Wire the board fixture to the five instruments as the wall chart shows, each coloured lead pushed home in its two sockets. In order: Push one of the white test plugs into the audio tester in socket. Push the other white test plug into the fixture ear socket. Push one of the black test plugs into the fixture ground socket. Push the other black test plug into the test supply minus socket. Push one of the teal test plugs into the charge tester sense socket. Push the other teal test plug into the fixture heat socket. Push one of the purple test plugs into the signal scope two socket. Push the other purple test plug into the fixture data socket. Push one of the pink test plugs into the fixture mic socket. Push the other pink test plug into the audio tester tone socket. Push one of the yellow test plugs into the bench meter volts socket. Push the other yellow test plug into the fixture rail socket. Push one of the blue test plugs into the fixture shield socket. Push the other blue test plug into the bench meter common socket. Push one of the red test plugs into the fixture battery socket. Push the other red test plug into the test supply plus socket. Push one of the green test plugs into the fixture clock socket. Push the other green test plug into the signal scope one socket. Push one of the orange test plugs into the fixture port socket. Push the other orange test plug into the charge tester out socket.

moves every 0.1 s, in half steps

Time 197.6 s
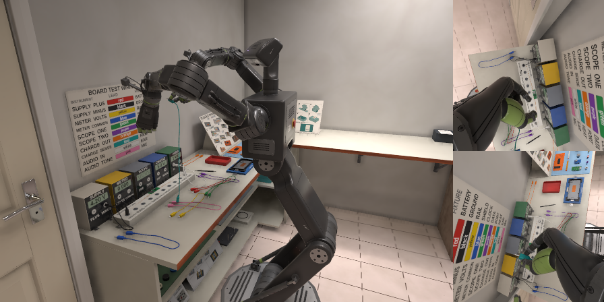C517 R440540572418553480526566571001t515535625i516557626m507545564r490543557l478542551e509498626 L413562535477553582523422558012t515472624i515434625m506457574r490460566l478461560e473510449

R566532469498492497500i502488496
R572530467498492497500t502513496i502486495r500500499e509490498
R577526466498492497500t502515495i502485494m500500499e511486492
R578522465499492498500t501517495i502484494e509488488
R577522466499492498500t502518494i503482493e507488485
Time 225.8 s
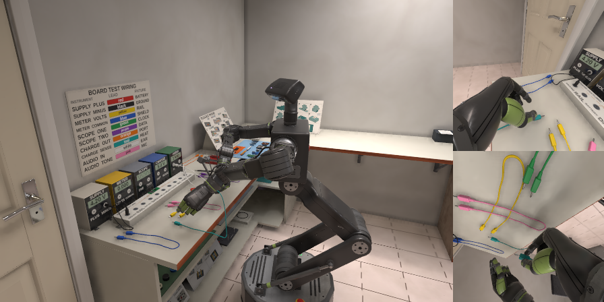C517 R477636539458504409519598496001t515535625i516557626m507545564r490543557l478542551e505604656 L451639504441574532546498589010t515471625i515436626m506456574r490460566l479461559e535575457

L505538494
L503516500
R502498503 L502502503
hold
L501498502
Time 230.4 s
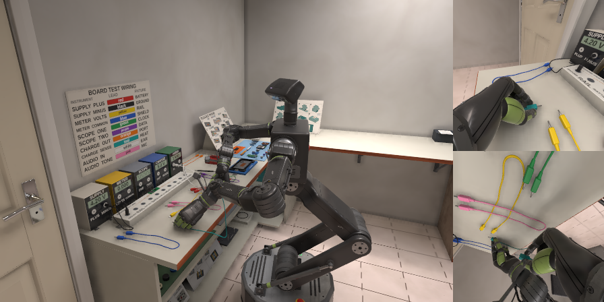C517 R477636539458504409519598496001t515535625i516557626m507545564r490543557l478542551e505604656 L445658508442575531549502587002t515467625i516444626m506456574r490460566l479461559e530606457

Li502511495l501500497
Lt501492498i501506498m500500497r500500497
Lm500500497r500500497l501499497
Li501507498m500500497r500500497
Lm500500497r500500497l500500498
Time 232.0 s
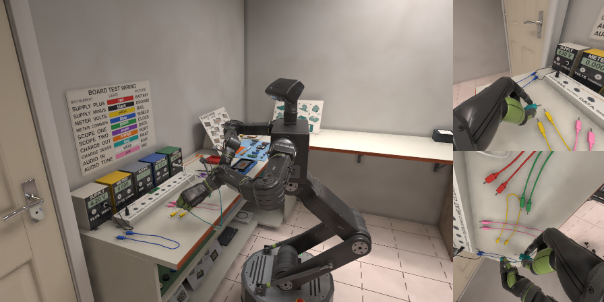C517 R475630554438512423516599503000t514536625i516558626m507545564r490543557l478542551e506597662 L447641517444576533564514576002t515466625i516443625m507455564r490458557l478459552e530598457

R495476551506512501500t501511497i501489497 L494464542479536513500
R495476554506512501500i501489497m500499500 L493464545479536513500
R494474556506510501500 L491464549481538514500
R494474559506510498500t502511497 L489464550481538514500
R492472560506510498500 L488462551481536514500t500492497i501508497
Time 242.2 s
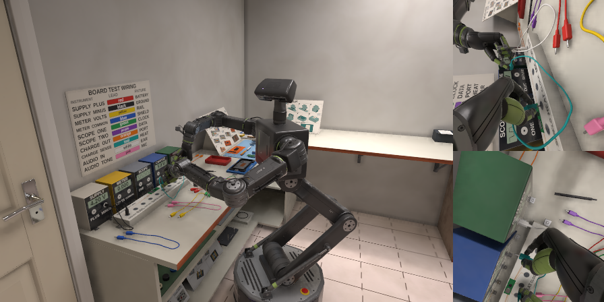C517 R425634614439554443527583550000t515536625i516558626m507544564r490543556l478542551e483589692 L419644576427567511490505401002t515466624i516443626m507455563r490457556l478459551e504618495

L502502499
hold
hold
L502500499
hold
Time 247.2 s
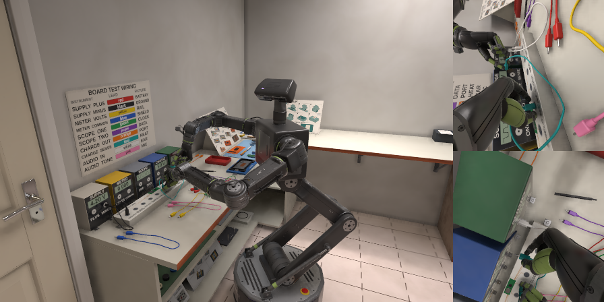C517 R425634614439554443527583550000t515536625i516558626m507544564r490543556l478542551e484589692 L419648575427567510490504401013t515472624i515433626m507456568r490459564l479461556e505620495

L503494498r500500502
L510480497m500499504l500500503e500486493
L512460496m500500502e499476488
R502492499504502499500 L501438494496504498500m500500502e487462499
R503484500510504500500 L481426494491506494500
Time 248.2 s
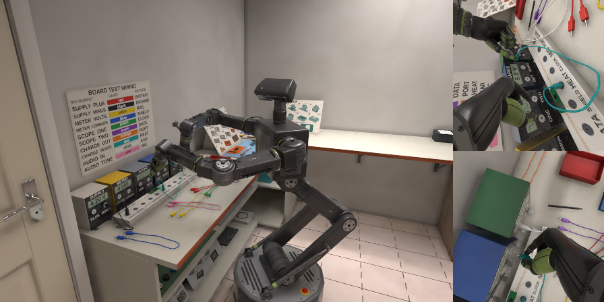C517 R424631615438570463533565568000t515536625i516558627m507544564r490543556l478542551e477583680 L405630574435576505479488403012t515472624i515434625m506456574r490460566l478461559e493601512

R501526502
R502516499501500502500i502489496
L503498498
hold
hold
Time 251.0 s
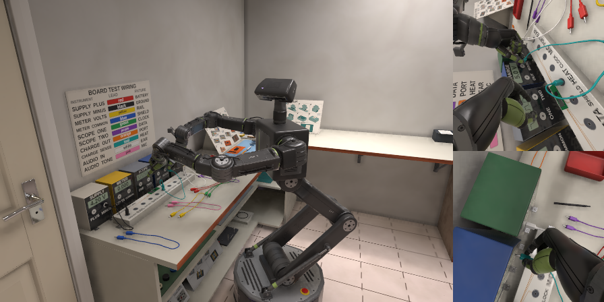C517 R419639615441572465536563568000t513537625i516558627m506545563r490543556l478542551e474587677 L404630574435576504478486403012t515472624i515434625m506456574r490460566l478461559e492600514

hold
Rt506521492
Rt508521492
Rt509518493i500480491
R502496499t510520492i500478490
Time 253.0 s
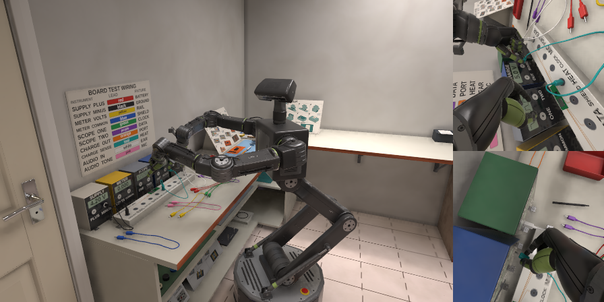C517 R420638614440572465536563568001t517536626i516558626m506545563r490544556l478542551e474586677 L404630574435576504478486403012t515472624i515434625m506456574r490460566l478461559e492600513

hold
hold
hold
R502498499501496502500
R503498500502492506500
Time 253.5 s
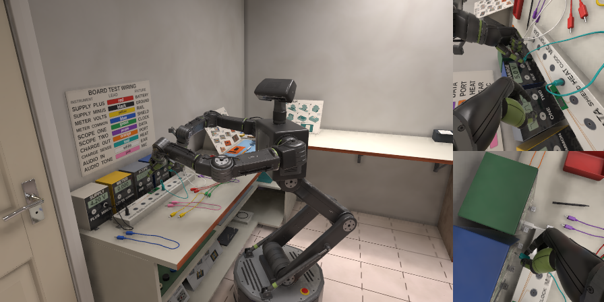C517 R420638614440572464535563569001t516536625i516558626m506545563r490544556l478542551e475586677 L404630574435576504478486403012t515472624i515434625m506456574r490460566l478461559e492600513

R503498500504488509500
R503498500505484511500
R503498500503486508500
R503498500502492506500
hold
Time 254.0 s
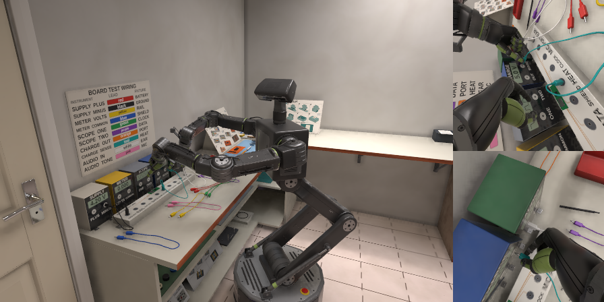C517 R420638615439569460522563574001t516536625i516558626m506545563r490544556l478542551e476586679 L404630574435576504478486403012t515472624i515434625m506456574r490460566l478461559e492600513

hold
hold
Rt499512496
hold
hold
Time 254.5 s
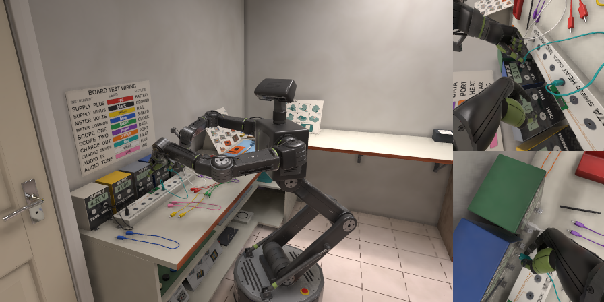C517 R420639615439568460522563574001t514536625i516558626m506545563r490544556l478542551e476586679 L404630574435576504478486403012t515472624i515434625m506456574r490460566l478461559e492600513

hold
hold
hold
R502500499
hold
hold
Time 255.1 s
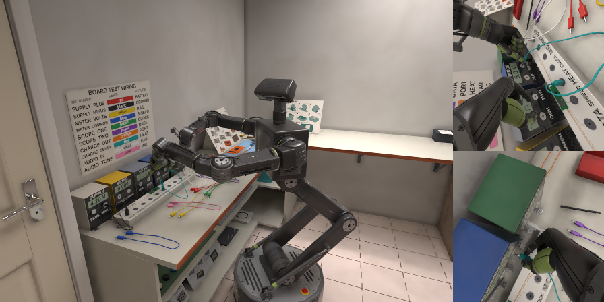C517 R420639615439568460522563574001t514536625i516558626m506545563r490544556l478542551e476586679 L404630574435576504478486403012t515472624i515434625m506456574r490460566l478461559e492600513

R500498500
R498498501
R498498501
hold
R500498500
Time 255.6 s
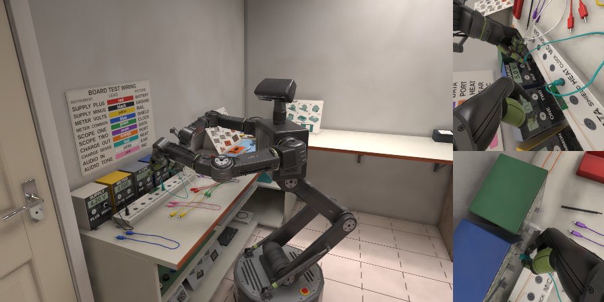C517 R419639615439568460522563574001t514536625i516558626m506545563r490544556l478542551e476586680 L404630574435576504478486403012t515472624i515434625m506456574r490460566l478461559e492600513

R497496500
hold
R500496500t502513496i502487496
R498498501
R497498502
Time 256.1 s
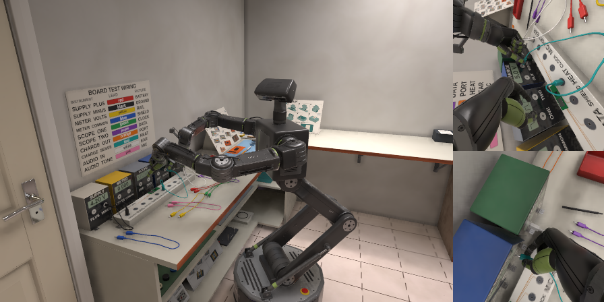C517 R418639615439569460522563574000t513536625i516558627m506545563r490544556l478542551e476586680 L404630574435576504478486403012t515472624i515434625m506456574r490460566l478461559e492600513

R503498498t504514496i503485495
hold
hold
hold
hold
hold
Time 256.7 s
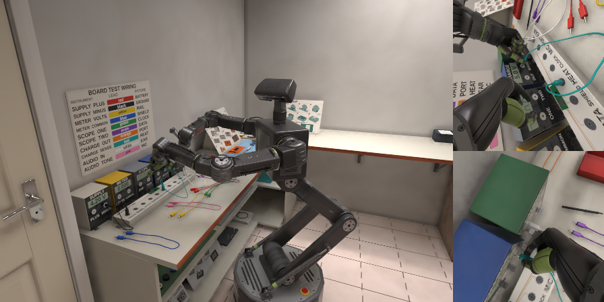C517 R419639615439568460522563574000t514536625i517558627m506545563r490544556l478542551e476586679 L404630574435576504478486403012t515472624i515434625m506456574r490460566l478461559e492600513

Rt503512496i501487495
hold
hold
R503498498
R506498498
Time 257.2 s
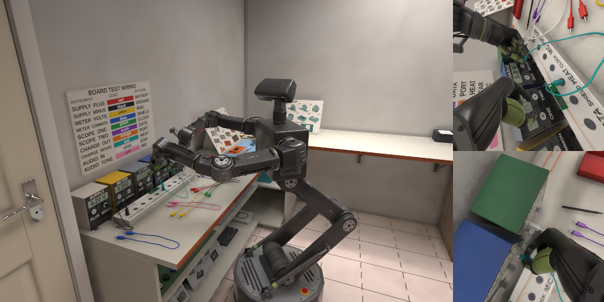C517 R419639615439568460522563574001t514536625i516557626m506545563r490544556l478542551e476586679 L404630574435576504478486403012t515472624i515434625m506456574r490460566l478461559e492600513

R508498497
R506496498
hold
hold
hold
R503498498499504496500
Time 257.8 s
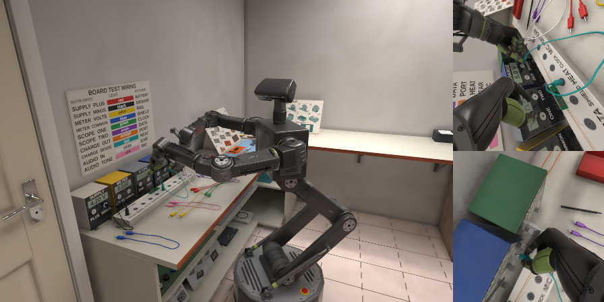C517 R419639615439569460523563574001t515536625i516557626m506545563r490544556l478542551e476586680 L404630574435576504478486403012t515472624i515434625m506456574r490460566l478461559e492600513

R505496496498508494500
R504494495496512491500
R504494495495516489500
R505496496497512492500
R505496496498506494500
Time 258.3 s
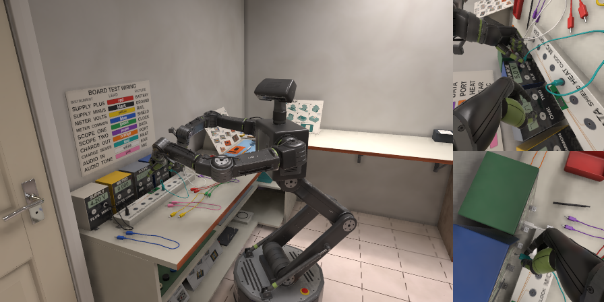C517 R420638614441572464535563569001t515536625i516557626m506545563r490544556l478542551e475586677 L404630574435576504478486403012t515472624i515434625m506456574r490460566l478461559e492600513

hold
R503498498500502500500
hold
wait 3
R502498499t501513496i502488496
hold
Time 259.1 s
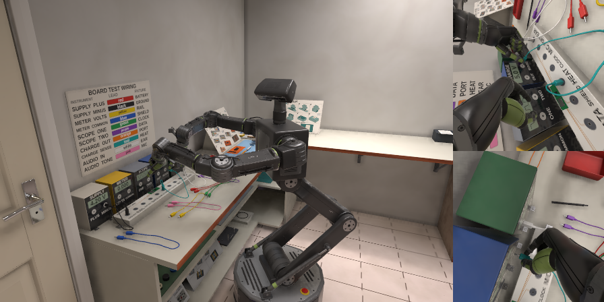C517 R420638614441572465537563568001t515536625i516557626m506545563r490544556l478542551e474586677 L404630574435576504478486403012t515472624i515434625m506456574r490460566l478461559e492600513

R500498500
R498498501
hold
R500498500
R500498500
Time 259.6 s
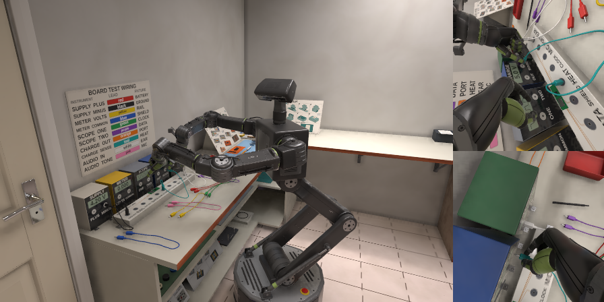C517 R420639614441572465537563568001t514536625i516557626m506545563r490544556l478542551e474586677 L404630574435576504478486403012t515472624i515434625m506456574r490460566l478461559e492600513

R498498501
hold
R500496500
R499496498
R497496500
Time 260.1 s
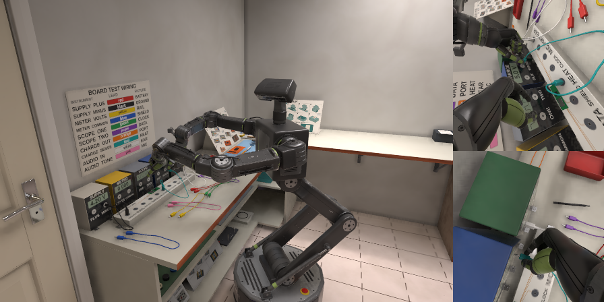C517 R419639615441572465537563568001t514536625i516557626m506545563r490544556l478542551e474586677 L404630574435576504478486403012t515472624i515434625m506456574r490460566l478461559e492600513

hold
R503498498t502514496i502486496
hold
hold
Ri502486495
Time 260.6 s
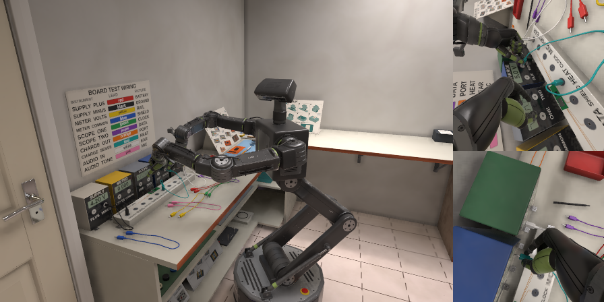C517 R419639614441572465537563568000t514536625i516558627m506545563r490544556l478542551e474586676 L404630574435576504478486403012t515472624i515434625m506456574r490460566l478461559e492600513

hold
hold
R500498500t502513496i501487496
R498498501
hold
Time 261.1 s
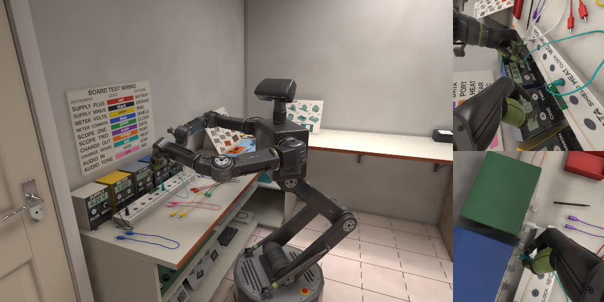C517 R419639615441572465537563568001t513536625i516558627m506545563r490544556l478542551e474586676 L404630574435576504478486403012t515472624i515434625m506456574r490460566l478461559e492600513

Rt503512496
Rt504514495i503485494
Rt504516494i503483493
Rt504519494i503481493
Rt504521493i503480492
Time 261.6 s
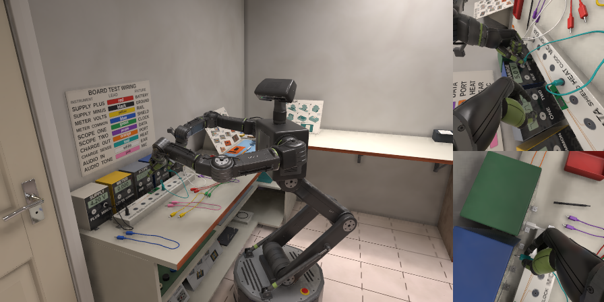C517 R418639615441572465537563568000t513536625i516557626m506545563r490544556l478542551e474586676 L404630574435576504478486403012t515472624i515434625m506456574r490460566l478461559e492600513

Rt505523491i504477490
R504496499
R506496498
R505496496t505520493i502480492
R506498495t504514496i500486495
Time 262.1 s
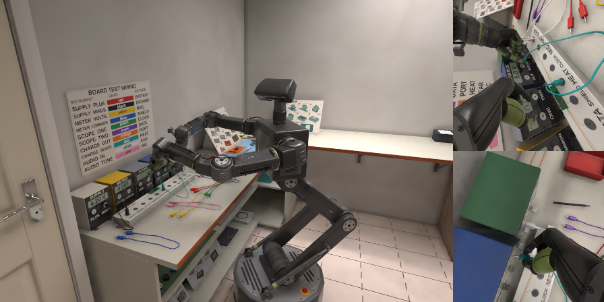C517 R419639615441572465537563568000t514537625i519557627m506545563r490544556l478542551e474586677 L404630574435576504478486403012t515472624i515434625m506456574r490460566l478461559e492600513

Rt504512497i499488496
R504498499i498487495
hold
Ri501487496
hold
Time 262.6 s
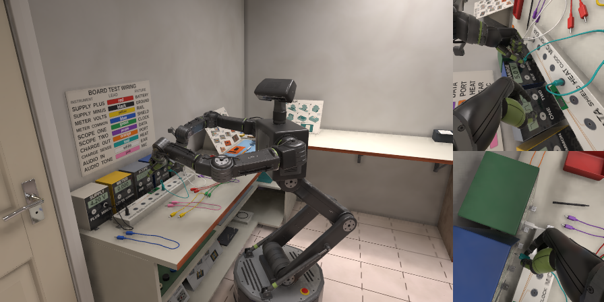C517 R419639614441572465537563568001t516535626i516557626m506545563r490544556l478542551e474586677 L404630574435576504478486403012t515472624i515434625m506456574r490460566l478461559e492600513

hold
R503496500
R504494502
R504494502
R501496502
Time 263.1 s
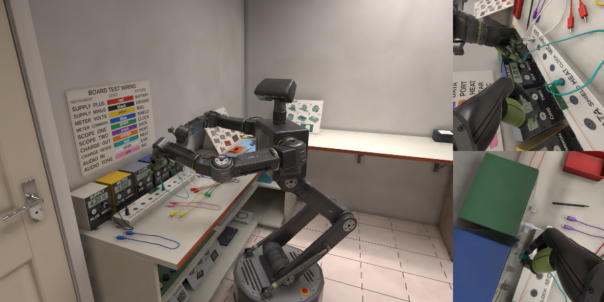C517 R420638615441572465537563568001t516536625i516558627m506545563r490544556l478542551e475586677 L404630574435576504478486403012t515472624i515434625m506456574r490460566l478461559e492600513

hold
R499498498t500513496
R499498498
R500496500
R498496501
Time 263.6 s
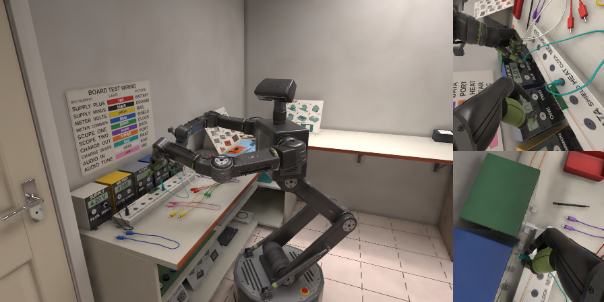C517 R419638615441573465537563568001t515536625i516558627m506545563r490544556l478542551e475586677 L404630574435576504478486403012t515472624i515434625m506456574r490460566l478461559e492600513

hold
R503498498t502514496i503485495
Rt502514495i503484494
R502498499
hold
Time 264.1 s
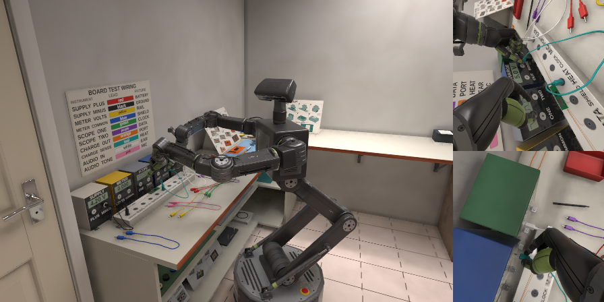C517 R419638615441573465537563568001t515536625i516557626m506545563r490544556l478542551e475586677 L404630574435576504478486403012t515472624i515434625m506456574r490460566l478461559e492600513

Ri502486495
hold
Rt502513496i502488496
hold
hold
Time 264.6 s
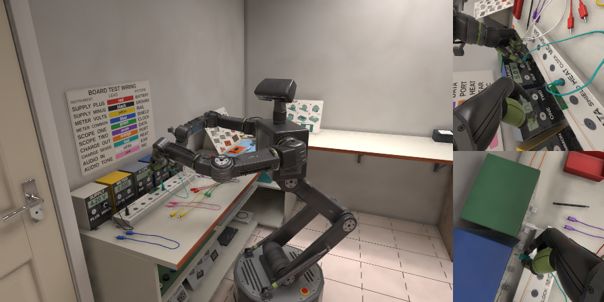C517 R419638615441572465537563568001t515536625i517557627m506545563r490544556l478542551e475586677 L404630574435576504478486403012t515472624i515434625m506456574r490460566l478461559e492600513

hold
R503498498
R506498498
R508498497
R508498497
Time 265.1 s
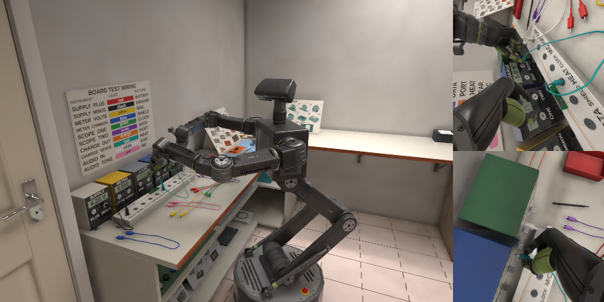C517 R420638615441572465537563568001t515536625i517557627m506545563r490544556l478542551e475586677 L404630574435576504478486403012t515472624i515434625m506456574r490460566l478461559e492600513

hold
hold
hold
R502498499498500497500
R502498499498498494500
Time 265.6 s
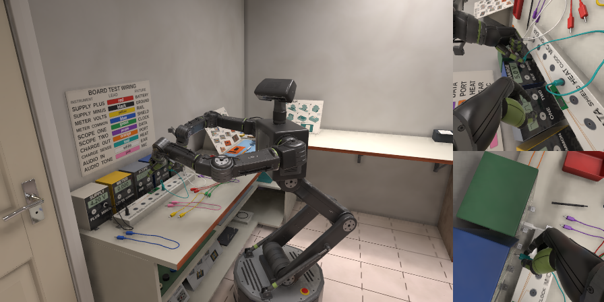C517 R420638615442573464538563568001t515536625i517557627m506545563r490544556l478542551e475586677 L404630574435576504478486403012t515472624i515434625m506456574r490460566l478461559e492600513

R499498498496498491500
R498498497495498489500
R499498498496498491500
R502498499498498494500
R502498499
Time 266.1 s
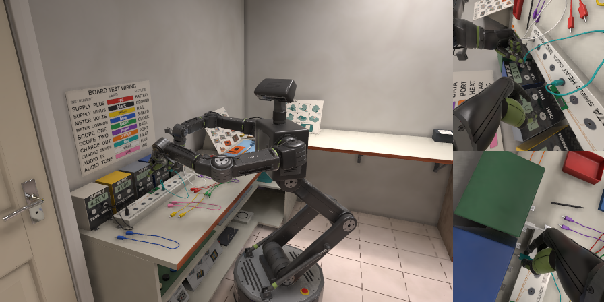C517 R420639615449576460541562566001t515536625i517557627m506545563r490544556l478542551e474587677 L404630574435576504478486403012t515472624i515434625m506456574r490460566l478461559e492600513

hold
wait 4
R500498500
R498498501
hold
R500496500
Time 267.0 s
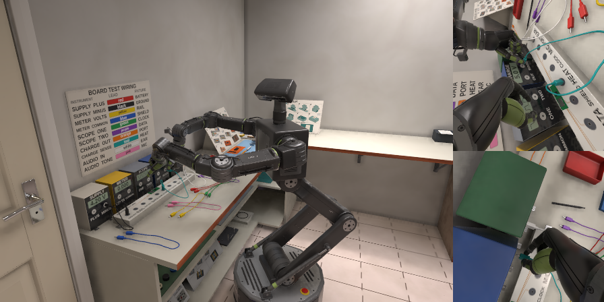C517 R419639615449576460541562566001t515536625i517557627m506545563r490544556l478542551e474587677 L404630574435576504478486403012t515472624i515434625m506456574r490460566l478461559e492600513

R498496501
R497496500
hold
R500498500
R498498501
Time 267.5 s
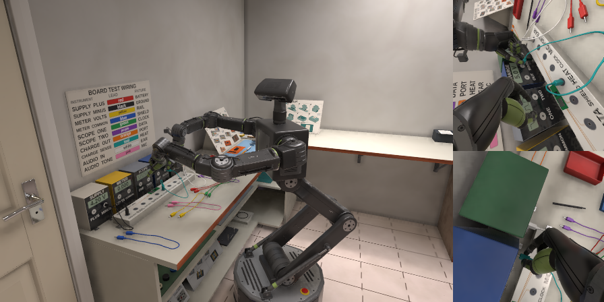C517 R418639615449576460541562566001t515536625i517557627m506545563r490544556l478542551e474587677 L404630574435576504478486403012t515472624i515434625m506456574r490460566l478461559e492600513

hold
Rt503513496i501486495
Rt504515495i502484494
Rt504518494i502482493
Rt503516495i502484494
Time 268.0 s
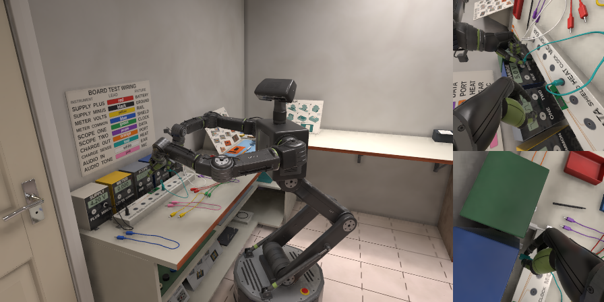C517 R418639615449576460541562566000t514536625i516557626m506545563r490544556l478542551e474587677 L404630574435576504478486403012t515472624i515434625m506456574r490460566l478461559e492600513

Rt504518494i503483493
Rt504516495i503485494
R497498500t504520493i504480492
R493498498t504525490i503475489
R492498499t505528488i503471486
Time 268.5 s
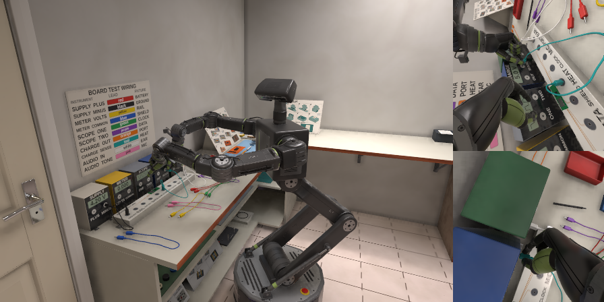C517 R417639615449576461542562566000t514538624i521557626m506545563r490544556l478542551e474587676 L404630574435576504478486403012t515472624i515434625m506456574r490460566l478461559e492600513

R493496498t505530486i500466482
R496496498t507532484i504465480
R500494500t508525489i504472486l500500499
R500494500
R498494501t509529487i506469484
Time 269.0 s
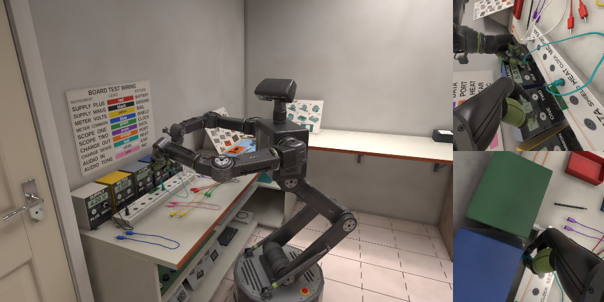C517 R416638616449576460542562566000t513538624i517556626m506545563r490544556l478542550e474587676 L404630574435576504478486403012t515472624i515434625m506456574r490460566l478461559e492600513

R497496500t509533484i506466481
R493496498t510536481i508463478
R492498496t511538479i509461476
R492498496
R492496499t511537480
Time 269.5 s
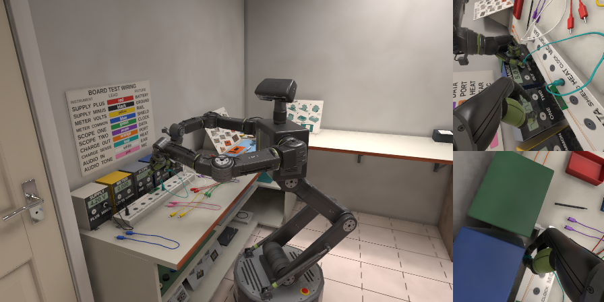C517 R416638615449577461542562566000t513539624i516558626m506545563r490544556l478542550e474587675 L404630574435576504478486403012t515472624i515434625m506456574r490460566l478461559e492600514

hold
R493496500
R493496500
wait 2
R490494500
R487494499
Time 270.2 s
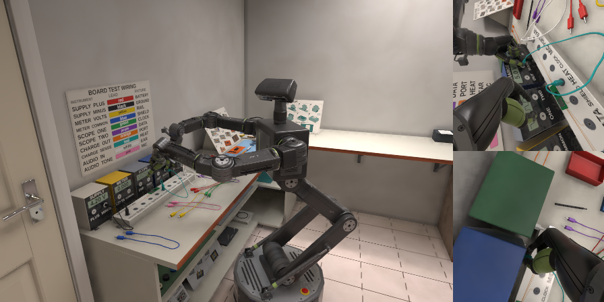C517 R415638615450577460542562567000t512540624i515560627m506545563r490544556l478542550e474587675 L404630574435576504478486403012t515472624i515434625m506456574r490460566l478461559e492600514

R487494499
R486496501t512534482l501500501
R485496503
R486494505
R488494507t508535480
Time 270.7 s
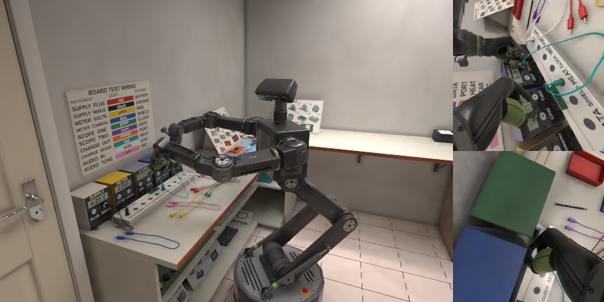C517 R415638615450577460542562567000t512541623i515561627m506545563r490544556l478542551e473587674 L405630574435576504478486403012t515472624i515434625m506456574r490460566l478461559e492600514

R486492505
hold
R487494499
Rt510532482
hold
